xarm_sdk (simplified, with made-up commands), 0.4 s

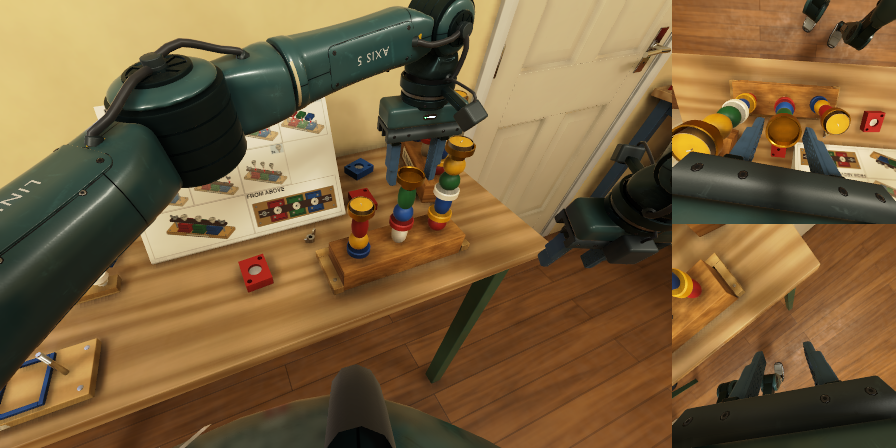R 425 -322 142, 25 0 -97, 1 -100 1, 53. L 534 -93 207, 0 -2 -100, -26 96 -1, 54. Base. Camera 111 4 502, 71 4 -70, 5 -100 0
right.set_servo_cartesian([425.2, -322.4, 142.4, 179.7, -14.5, 0.4])
right.set_gripper_position(408)
left.set_servo_cartesian([534.4, -93.3, 207.2, -179.2, -0.2, -164.8])
left.set_gripper_position(419)
base.move(0.0, 0.0, 0.0)

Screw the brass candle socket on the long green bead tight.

right.set_servo_cartesian([425.2, -322.3, 142.4, 179.7, -14.5, 0.4])
left.set_servo_cartesian([534.5, -93.5, 207.0, -179.7, -1.0, -112.6])
base.move(0.0, 0.2, 0.0)
